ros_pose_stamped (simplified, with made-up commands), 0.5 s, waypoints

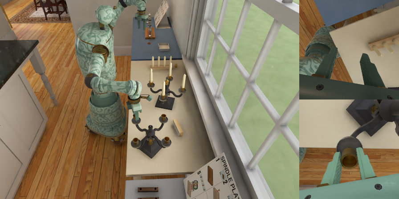R 327 -712 187, 2 -3 -100, 23 -97 3, 28. L 409 216 337, 0 0 -100, 82 -58 0, 44. Base. Camera 346 -1482 1023, 6 73 -68, 100 -8 0
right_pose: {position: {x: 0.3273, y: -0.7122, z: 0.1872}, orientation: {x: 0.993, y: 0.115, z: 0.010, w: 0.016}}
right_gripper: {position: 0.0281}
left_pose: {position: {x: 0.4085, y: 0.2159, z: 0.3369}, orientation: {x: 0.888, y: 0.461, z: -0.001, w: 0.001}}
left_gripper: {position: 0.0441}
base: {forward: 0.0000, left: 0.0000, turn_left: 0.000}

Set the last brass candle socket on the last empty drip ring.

right_pose: {position: {x: 0.3275, y: -0.7128, z: 0.1746}, orientation: {x: 0.993, y: 0.115, z: 0.010, w: 0.016}}
right_gripper: {position: 0.0002}
left_pose: {position: {x: 0.4085, y: 0.2159, z: 0.3368}, orientation: {x: 0.888, y: 0.461, z: -0.001, w: 0.001}}
base: {forward: 0.0000, left: 0.0001, turn_left: 0.000}
